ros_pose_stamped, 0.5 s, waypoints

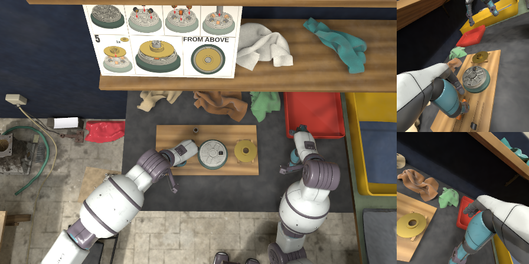R 639 10 168, 0 0 -100, 100 0 0, 119, tips 21 -14 152, 30 130 154, 6 130 155. L 549 398 98, 0 0 -100, -82 58 0, 12, tips 21 -35 153, 23 -82 155, 9 -54 93. Base. Camera 369 321 1209, 25 5 -97, 19 -98 0
right_pose: {position: {x: 0.6387, y: 0.0104, z: 0.1678}, orientation: {x: -0.707, y: -0.707, z: 0.000, w: 0.001}}
right_gripper: {position: 0.1190}
right_thumb: {thumb_x: 0.0213, thumb_y: -0.0135, thumb_z: 0.1519}
right_index: {index_x: 0.0300, index_y: 0.1296, index_z: 0.1536}
right_middle: {middle_x: 0.0057, middle_y: 0.1302, middle_z: 0.1545}
left_pose: {position: {x: 0.5491, y: 0.3975, z: 0.0976}, orientation: {x: -0.459, y: 0.889, z: 0.001, w: 0.003}}
left_gripper: {position: 0.0125}
left_thumb: {thumb_x: 0.0214, thumb_y: -0.0350, thumb_z: 0.1535}
left_index: {index_x: 0.0229, index_y: -0.0815, index_z: 0.1548}
left_middle: {middle_x: 0.0088, middle_y: -0.0543, middle_z: 0.0926}
base: {forward: 0.0000, left: 0.0000, turn_left: 0.000}

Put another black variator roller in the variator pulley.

right_pose: {position: {x: 0.6386, y: 0.0109, z: 0.1688}, orientation: {x: -0.707, y: -0.707, z: 0.001, w: 0.000}}
left_pose: {position: {x: 0.5193, y: 0.4462, z: 0.0899}, orientation: {x: -0.191, y: 0.982, z: 0.002, w: -0.001}}
left_gripper: {position: 0.0119}
left_thumb: {thumb_x: 0.0215, thumb_y: -0.0349, thumb_z: 0.1535}
left_index: {index_x: 0.0226, index_y: -0.0817, index_z: 0.1548}
left_middle: {middle_x: 0.0088, middle_y: -0.0543, middle_z: 0.0927}
base: {forward: 0.0000, left: 0.0001, turn_left: 0.000}
